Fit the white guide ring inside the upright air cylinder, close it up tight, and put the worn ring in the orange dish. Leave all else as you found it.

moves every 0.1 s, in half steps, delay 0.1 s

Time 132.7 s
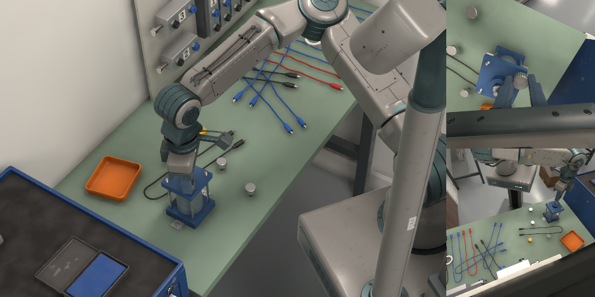C547 R467797503500600500489500401023e537726555

hold
hold
R502498499500546500511
R502498499500590500500e505470487
R500498500500614500500
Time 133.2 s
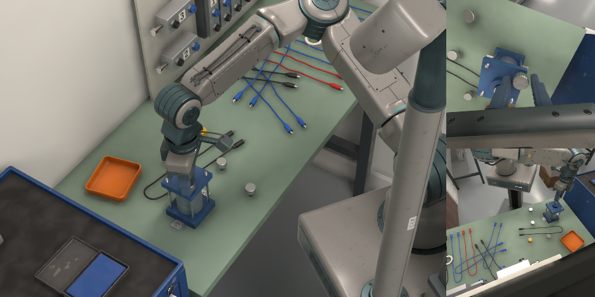C547 R467796503500600500461500408034e537723553

R500500500500616500500e504464480
R500500500500618500500
R502500499500616500500
R501498502500616500500e504458471
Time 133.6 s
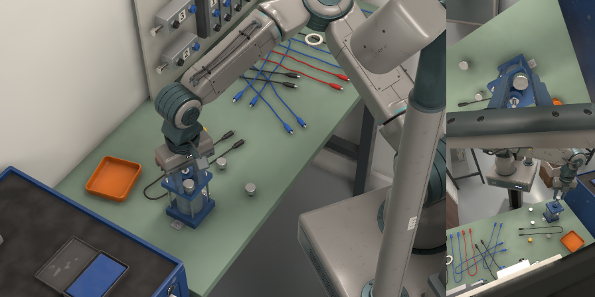C547 R467797503500600500406500465034e538715549

R501498502502616499500
R501500502500616500500
R499500498500616500500e502462466
R500500500500616500500
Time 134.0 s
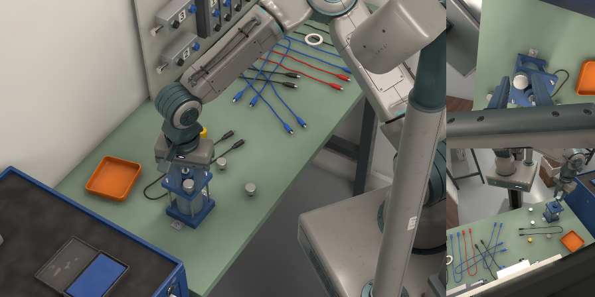C547 R467797503500600500410500544034e539706542

R500500500499616498500
R502498499500616500500e501462460
R502498499500616500500
R500500500502616499500
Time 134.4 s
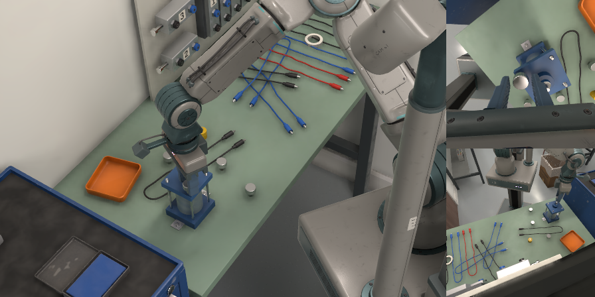C547 R467796503500600500470500596034e539699534

R500500500500616500500
R500500500500616500500e498474459
R503500501500616500500
R500500500500616500500
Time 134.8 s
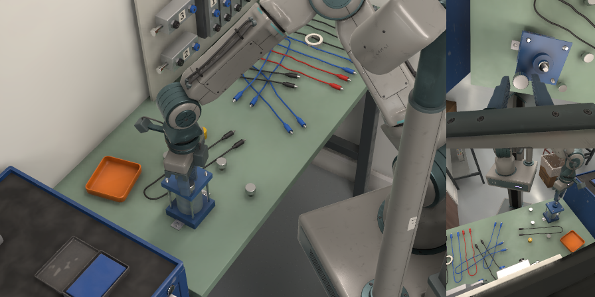C547 R467797503500600500549500587034e539693525

R499498498500608500500
R500498500500570500500
R501500502500530500500
hold
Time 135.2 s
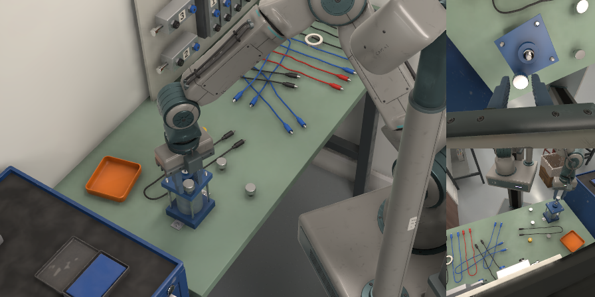C547 R467796503500600500586500551034e539689519

hold
hold
R500500500500454500466e500512524
R500500500500408500500
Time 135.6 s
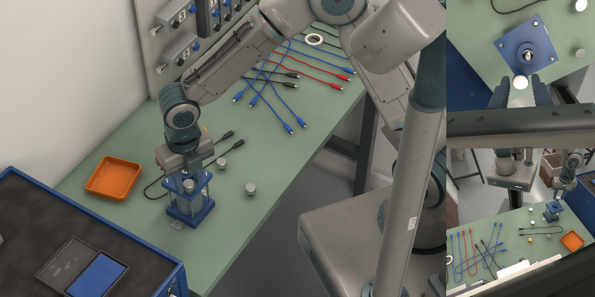C547 R467797503500600500581500559029e539690520

R501500502500384500500
R498500501500384500500e502528546
R498500501500384500500
R498500501498384501500
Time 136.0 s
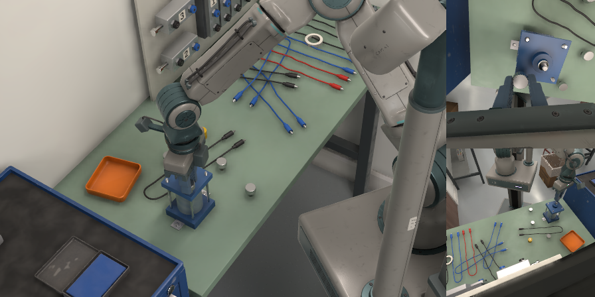C547 R467797503500600500513500599023e539695529

R498500501498384501500e500534547
R497500499498384501500
R499500498498384501500e498542547
R499500498498382501500
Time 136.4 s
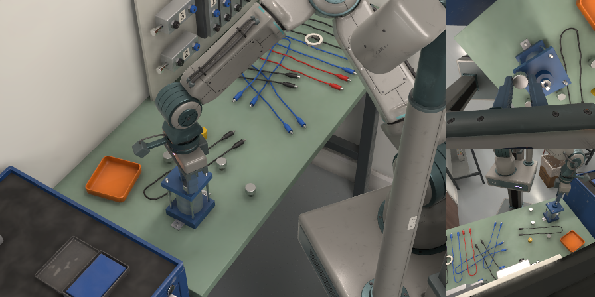C547 R467797503500600501437499578023e539702538

R499500498497382499500
R499500498497384499500e497546539
R499500498497384499500
R501498497497384499500e496548537
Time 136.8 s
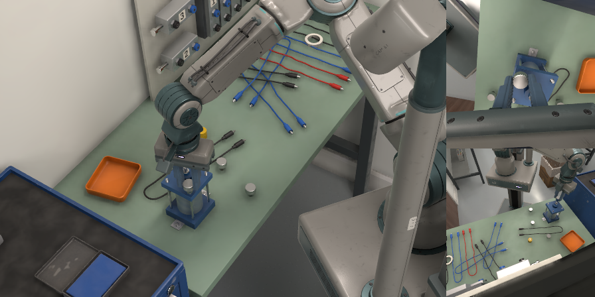C547 R467797503500600501400500508023e539710545

R501498497497384499500
R501498497498384501500
R502498499500384500500e495544527
R502498499500384500500
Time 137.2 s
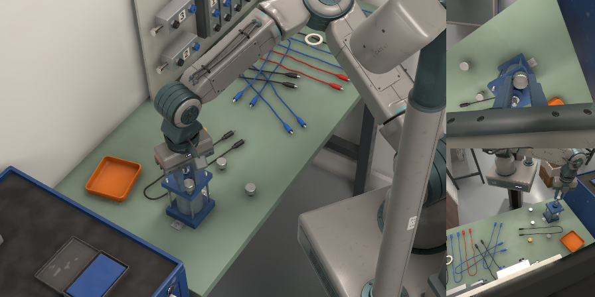C547 R467796503500600500426500433023e538719551

R502498499499384498500
R502496499499390498500e496540520
R502496499500428500500
R500500500500470500500
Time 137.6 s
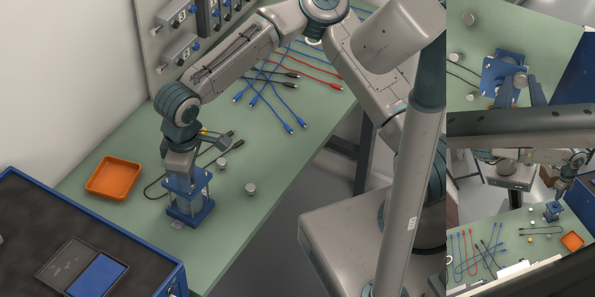C547 R467795503500600500487500401023e537727555

hold
hold
hold
R501474502500518500500
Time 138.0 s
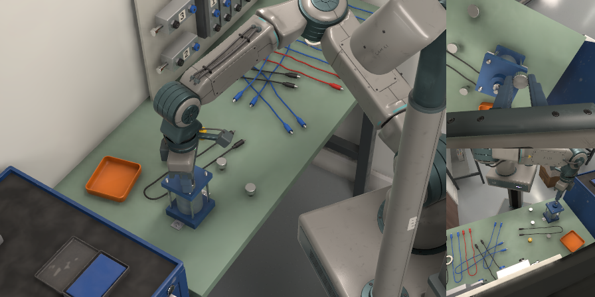C547 R467796503500600500489500401023e536727555

R502450508500536500500
R500436524500554500500
R497442541500566500500e531460494
R495458564500578500500e536468501
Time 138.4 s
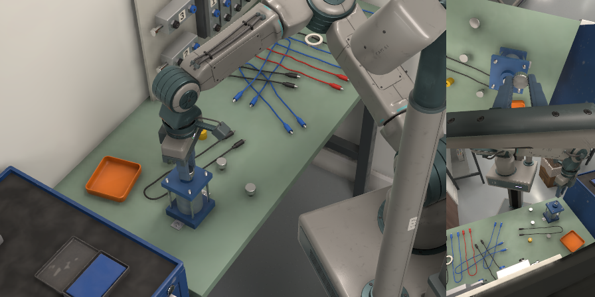C547 R467785507500600500457500410023e541719553

R495478582500586500500e537476504
R496502599500598500500e536482505
R495520606502608499500e529488506
R494538605502612499500e521494508
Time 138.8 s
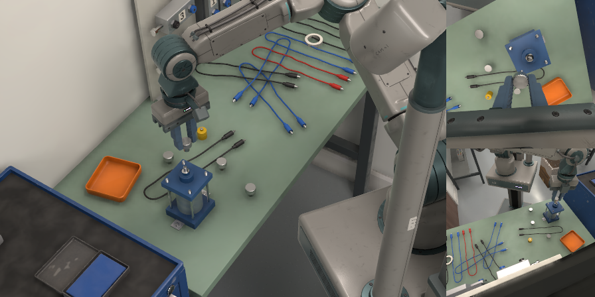C547 R465784526500600500410500457023e548715554

R496550599502614499500e512500507
R495560593502614499500e505508506
R496568588502614499500e499514507
R497578581503614501500e491520509
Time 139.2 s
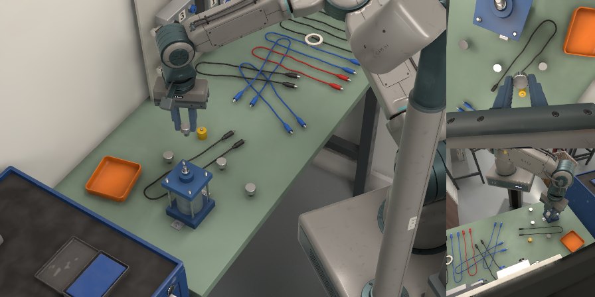C547 R464796545501600500406501534023e549717556

R498588574503614501500
R498598561500610500500
R497600546500602500500
R499588527500578500500e477534507
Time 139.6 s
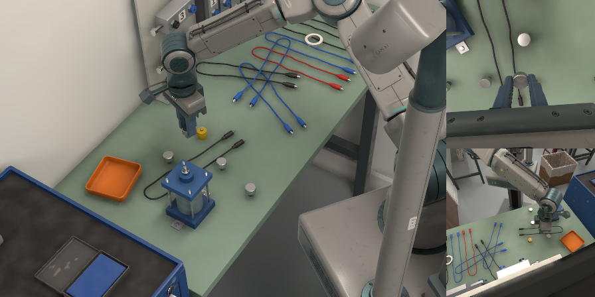C547 R464815559500600500456501590023e544722557

R501568511502552499500e483530506
R502546504500526500500e489520505
R500528500e492512502
Re498504501
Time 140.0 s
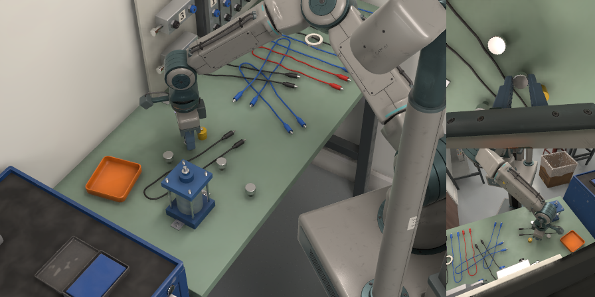C547 R464825560500600500479500598023e542727558

hold
hold
R500504500500500500540
R500504500500500500540
R499502498500500500540
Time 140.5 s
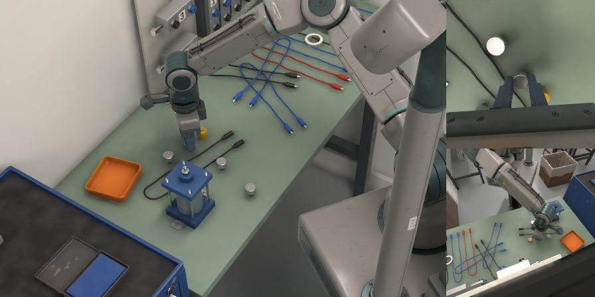C547 R464826560500600500480500598047e541727558

R500498500500500500533
hold
hold
R502486499
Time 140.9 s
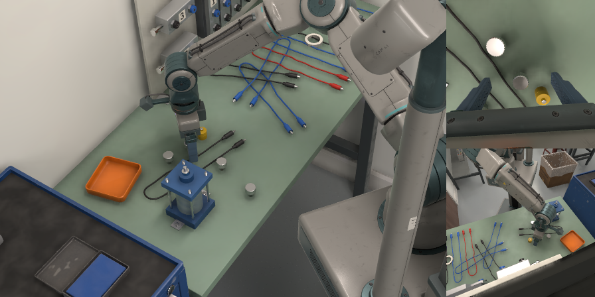C547 R463826560500600500480500598095e541727558

R501462497500504500500
R500434491500514500500
R500414480500526500500e514448478
R502402462500536500500e516436468
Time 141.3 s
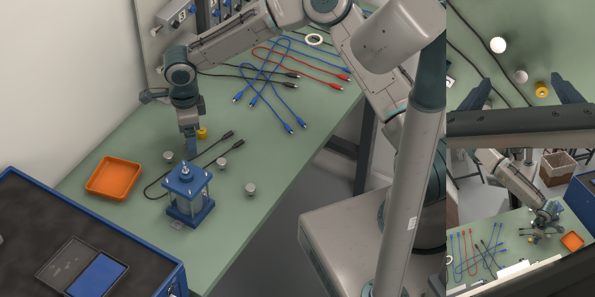C547 R463817559500600500486500599095e544720555

R502402439500542500500e513428458
R502410420500544500500e506426448
R501420404500546500500e501430442
R501434395499548498500e499436436
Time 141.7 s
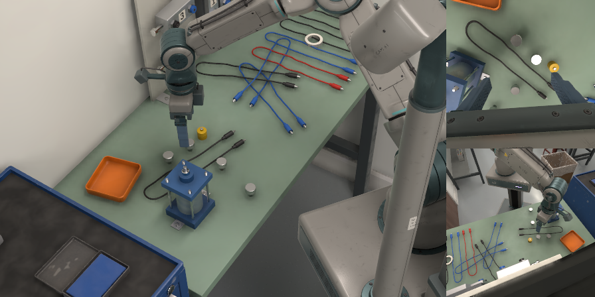C547 R464798546499600500515500599095e546705546

R503446386499548498500e496442436
R503462386499544498500e491450438
R502478393500538500500e489462443
R503498417500530500500e486478460
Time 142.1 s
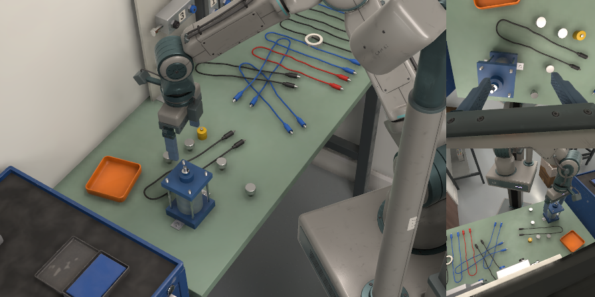C547 R465788523500600500546500589095e544695533

R502516448500520500500
R502522477
hold
hold
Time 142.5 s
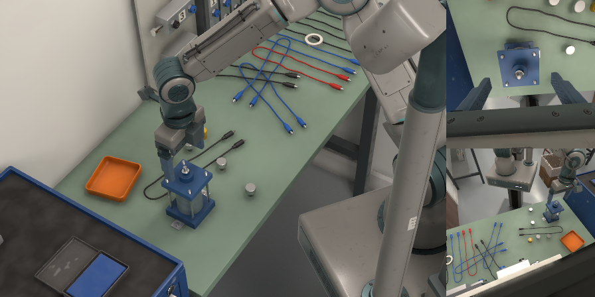C547 R465791514500600501556500583095e542694530

hold
R500500500500502500500
hold
hold
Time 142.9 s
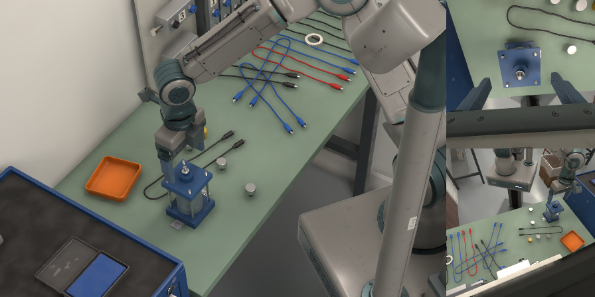C547 R465791513500600500557500582095e542694530

R500528500
R500556500
R500570500
R500560500
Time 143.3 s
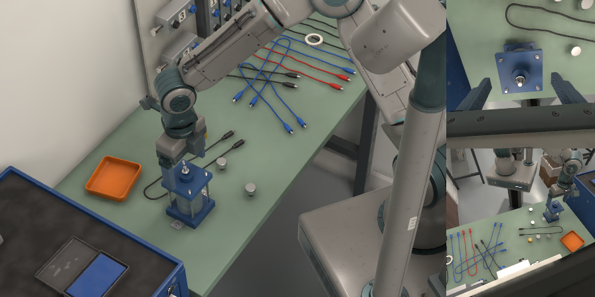C547 R465798513500600500557500582095e540696531

R500538500
hold
hold
hold
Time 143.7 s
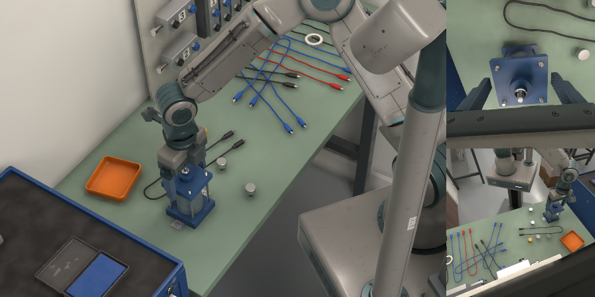C547 R465805513500600500557500582095e536699532

hold
R500500500500500500460
R502500499500500500460
R502500499500500500460
R500500500500500500490
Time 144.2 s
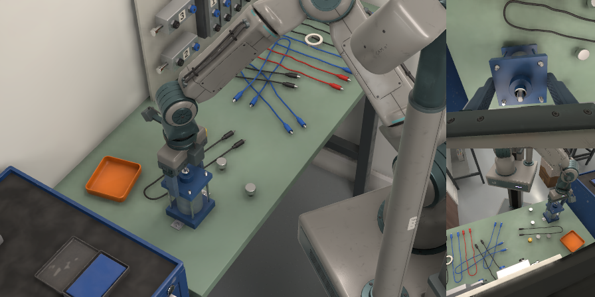C547 R465805513500600500557500582079e537699532

R501498502500500500490
R501484502500500500490
R500470500
R500454500
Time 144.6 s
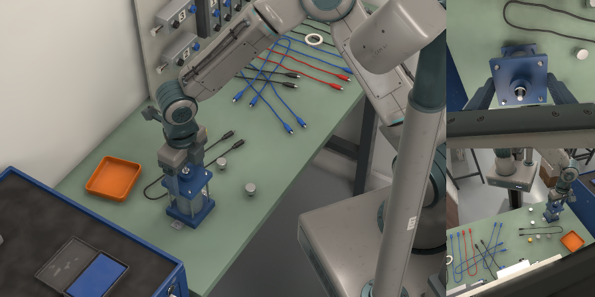C547 R465802514500600500557500582079e538698531

R500448500e521486497
R500444500
R502448499
R502466499
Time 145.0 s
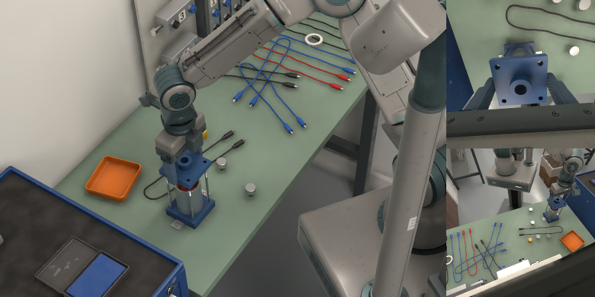C547 R465792514500600500557500582079e542694530

R500486500
hold
hold
hold
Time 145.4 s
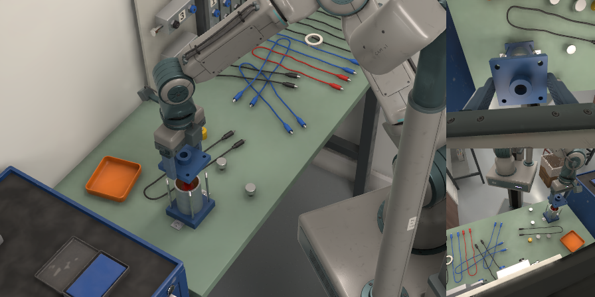C547 R465790514500600500557500582079e542694529

R518492514
R539486530
R569488551
R586500565e575474513
R597518574
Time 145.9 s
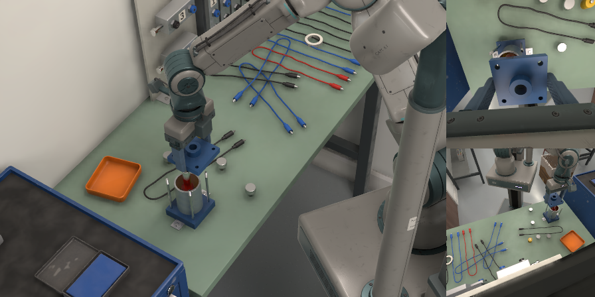C547 R474789521500600500557500582079e554689531

R597532574
R593550569
R581564563499500498500
R567580552e523524540
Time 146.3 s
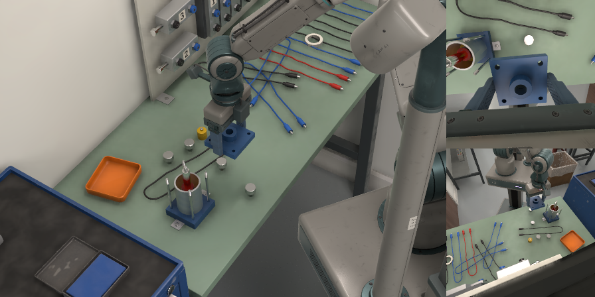C547 R491795534500600500557500582079e564687533

R555590540
R540598528
R526600518
R513590509
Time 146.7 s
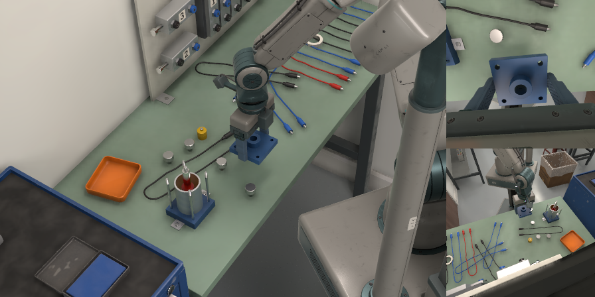C547 R503816543500600500557500582079e563696543

R506572504e467538529
R502546499
R502526499
R500510500
